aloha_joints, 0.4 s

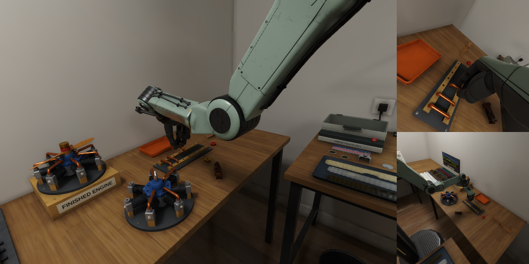R joints 4 27 68 -37 -90 82, 667 -157 90, 0 0 -100, 5 -100 0, 3, tips 19 44 149, 32 65 150, 8 67 150, -13 49 73. Torso joints 734. Base. Camera 51 380 475, 62 -68 -38, -75 -66 -5
[0.063, 0.472, 1.195, -0.641, -1.577, 1.425, 0.03, 0.019, 0.044, 0.149, 0.032, 0.065, 0.150, 0.008, 0.067, 0.150, -0.013, 0.049, 0.073, 0.734, 0.000, 0.000, 0.000]

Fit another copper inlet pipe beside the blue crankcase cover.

[-0.003, 0.291, 1.584, -0.622, -1.662, 1.179, 0.00, 0.021, 0.064, 0.141, 0.029, 0.055, 0.146, 0.007, 0.057, 0.145, -0.013, 0.050, 0.069, 0.734, 0.000, 0.000, 0.000]
